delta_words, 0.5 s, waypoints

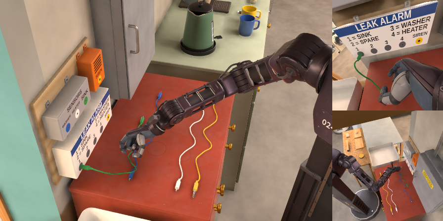R -116 909 816, -32 64 -69, -79 22 57, 17, tips 14 19 91, 14 60 92, 5 37 62, -8 34 55, -18 33 50. Base. Camera 991, 0 66 75, 100 0 0

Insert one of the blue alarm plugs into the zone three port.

R right 9 down 46 away 4 tipaway 19 ccw 16 tipleft 4 open 1t500500500i500501500m500500500r500500500l500500499 B500500500
